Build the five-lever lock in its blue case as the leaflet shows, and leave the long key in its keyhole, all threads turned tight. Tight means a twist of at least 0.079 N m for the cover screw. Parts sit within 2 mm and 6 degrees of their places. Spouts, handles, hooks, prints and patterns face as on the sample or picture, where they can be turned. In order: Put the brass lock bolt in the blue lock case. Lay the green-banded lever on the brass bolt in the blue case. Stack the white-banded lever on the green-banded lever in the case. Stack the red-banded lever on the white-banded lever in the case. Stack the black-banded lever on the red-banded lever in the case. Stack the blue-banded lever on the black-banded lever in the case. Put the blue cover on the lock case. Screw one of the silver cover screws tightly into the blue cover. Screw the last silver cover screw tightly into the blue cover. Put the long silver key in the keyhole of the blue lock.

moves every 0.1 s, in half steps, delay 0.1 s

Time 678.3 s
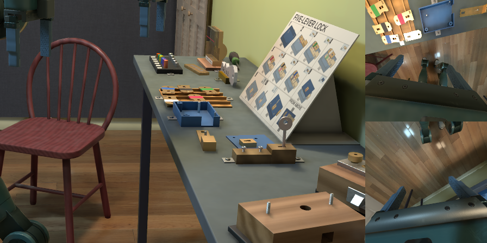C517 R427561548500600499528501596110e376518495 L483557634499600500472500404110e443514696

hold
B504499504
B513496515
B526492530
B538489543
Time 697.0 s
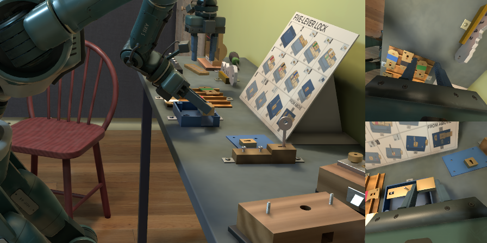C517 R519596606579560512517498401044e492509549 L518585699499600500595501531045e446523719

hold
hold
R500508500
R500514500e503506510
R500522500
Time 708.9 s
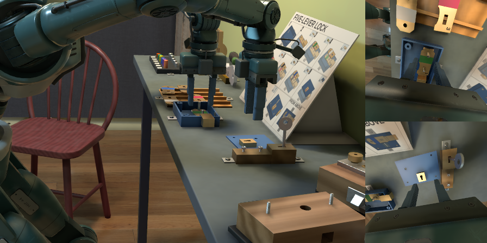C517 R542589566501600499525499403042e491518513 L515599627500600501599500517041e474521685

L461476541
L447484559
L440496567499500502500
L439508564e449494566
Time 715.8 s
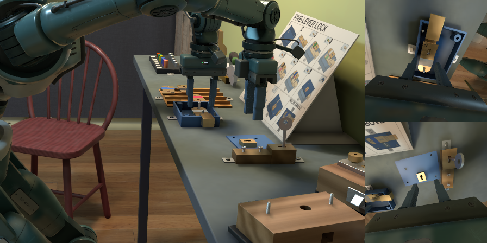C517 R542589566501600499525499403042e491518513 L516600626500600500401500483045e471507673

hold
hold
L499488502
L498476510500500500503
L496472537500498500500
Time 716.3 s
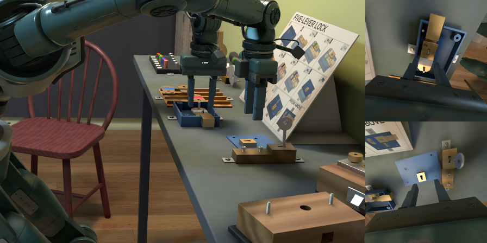C517 R542589566501600499525499403042e491518513 L516600626500600500401500483041e471507673

L495474567500496500500
L495484590499494502500e469500574
L493496600499494502500e468518588
L493508600500494500500e469536595
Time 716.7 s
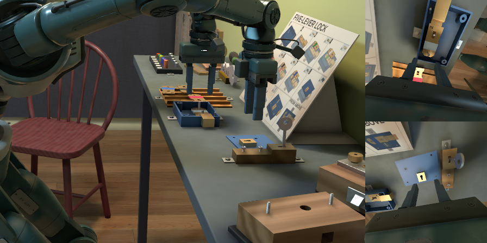C517 R542589566501600499525499403042e491518513 L515594638500600500402500481044e466505683

L493516590500494500500e472546588
L495524562e483542560
L499526530500498500500e495530530
L501516509e501518513
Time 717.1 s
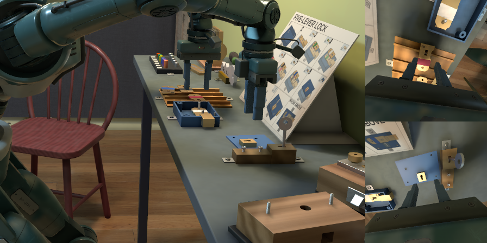C517 R542589566501600499525499403042e491518513 L513598657499600499403499477044e460513701

hold
hold
hold
L502512501502498501500
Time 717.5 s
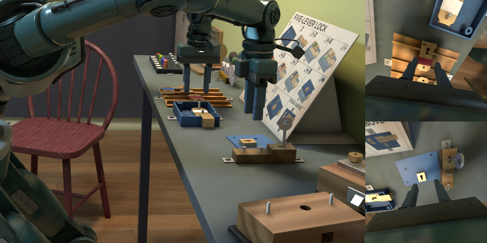C517 R542589566501600499525499403042e491518513 L513600658499600499403499476044e460516703

L502522501
L502522501
L500514500
L500506500
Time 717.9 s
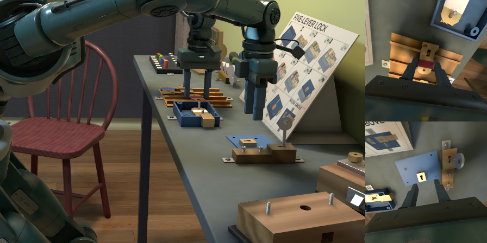C517 R542589566501600499525499403042e491518513 L514603658499600500403499475044e462517702

hold
hold
hold
L500500500500500500460
L500500500500500500460
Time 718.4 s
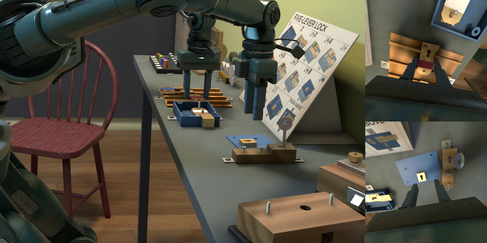C517 R542589566501600499525499403042e491518513 L514604658499600500403499476043e462517702

L500500500500500500461
hold
L501492498
L499478497
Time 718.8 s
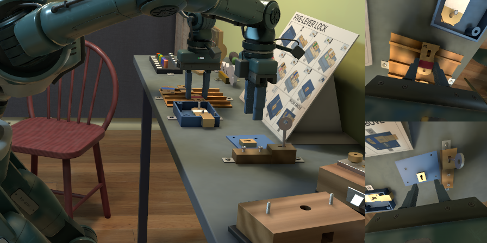C517 R542589566501600499525499403042e491518513 L514604658499600500403499476036e462517702

L501464481500502500500
L504454452500504500500
L506460423500506500500
L505476405500506500500
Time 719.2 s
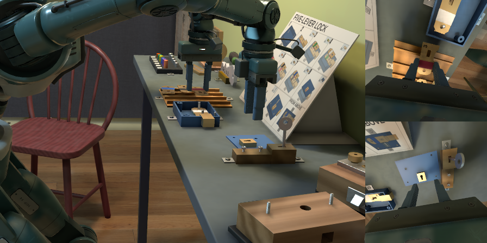C517 R542589566501600499525499403042e491518513 L514596651499600500403499477036e462514700

L505494399500506500500
L506504402500506500500
L503512420498506499500
L502518449498504499500
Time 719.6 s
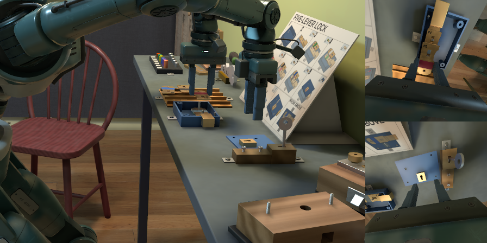C517 R542589566501600499525499403042e491518513 L515595630499600501402499482036e470513686

L502518477
hold
hold
hold
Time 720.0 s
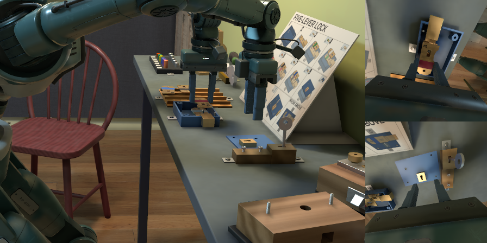C517 R542589566501600499525499403042e491518513 L516598626499600500401499483036e473515680

hold
L499502502
L499504502
L499506502
L500506500
L500508500
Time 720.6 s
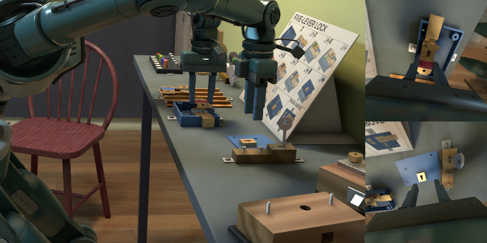C517 R542589566501600499525499403042e491518513 L516598626499600500401499483036e473515681

L500508500
L500508500
hold
L500502500
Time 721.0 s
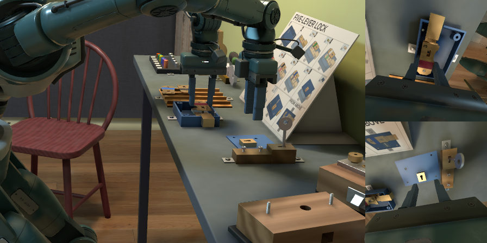C517 R542589566501600499525499403042e491518513 L516600626499600500401499483036e474516681

hold
hold
L500500500500500500510
L500500500500500500505
hold
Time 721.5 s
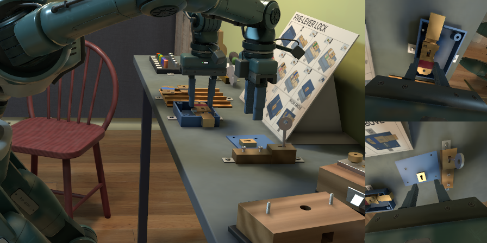C517 R542589566501600499525499403042e491518513 L516600626499600500401499483041e474516681

hold
hold
hold
L499488502
L497476507
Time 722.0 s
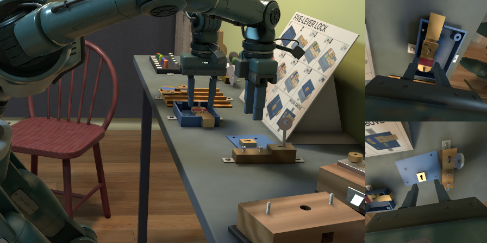C517 R542589566501600499525499403042e491518513 L516600626499600500401499483041e474516681

L494472532
L491474561
L486482585
L484492597e454492568
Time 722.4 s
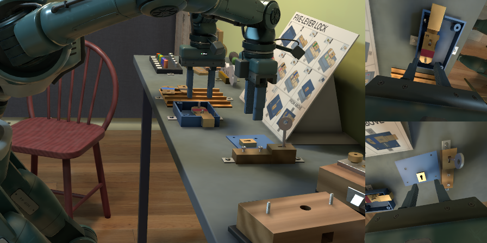C517 R542589566501600499525499403042e491518513 L514595633499600500401499483041e470513687

L483498599
L483500599
L483500599
L486502597500502500500e449530570
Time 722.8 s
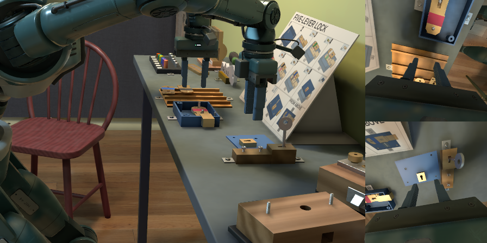C517 R542589566501600499525499403042e491518513 L511594654499600500401499483041e459513702

L485510595e451548571
L486518587e458550559
L491522557e474532533
L495524528502500501500e490516513
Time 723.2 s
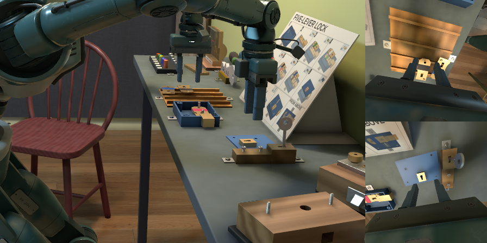C517 R542589566501600499525499403042e491518513 L508596672499600499401499484041e449521716

L499516508e501508503
hold
hold
hold
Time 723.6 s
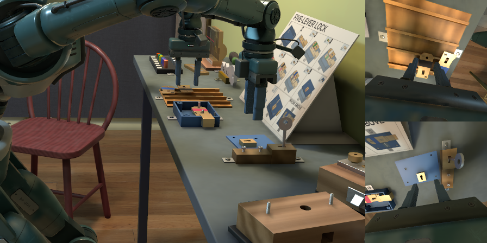C517 R542589566501600499525499403042e491518513 L507599677499600500401499484041e448524718

L500512500
L500522500
L500522500
L501516498e503514503
hold
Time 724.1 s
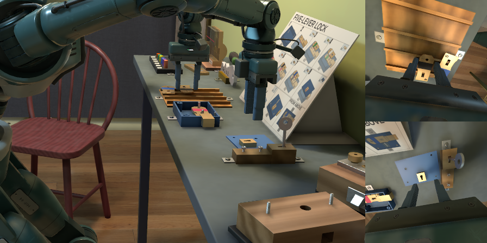C517 R542589566501600499525499403042e491518513 L507603677499600500401499484041e448525718

hold
hold
hold
L500500500500500500460
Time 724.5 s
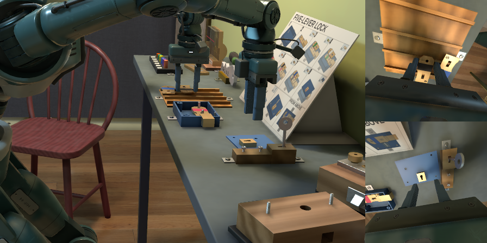C517 R542589566501600499525499403042e491518513 L507604677499600500401499484041e449526718

hold
hold
hold
L500498500
L500488500500506500500
